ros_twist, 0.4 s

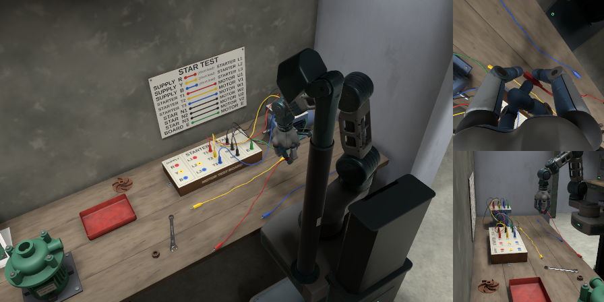R 384 -85 923, 0 -7 -100, -3 100 -7, 0, tips 0 -29 163, 23 0 160, 0 -24 98, 0 0 148. Base. Camera -532 624 2006, 67 -32 -67, -49 -87 -7

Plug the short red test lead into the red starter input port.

twist: {linear: {x: 0.118, y: -0.055, z: 0.004}, angular: {x: 0.00, y: 0.00, z: 0.00}}
gripper: {position: 0.000}
thumb: {thumb_x: 0.000, thumb_y: 0.000, thumb_z: 0.000}
index: {index_x: 0.000, index_y: 0.000, index_z: 0.000}
middle: {middle_x: 0.000, middle_y: 0.000, middle_z: 0.000}
ring: {ring_x: 0.000, ring_y: 0.000, ring_z: 0.000}
cmd_vel: {linear: {x: 0.000, y: 0.000}, angular: {z: 0.000}}
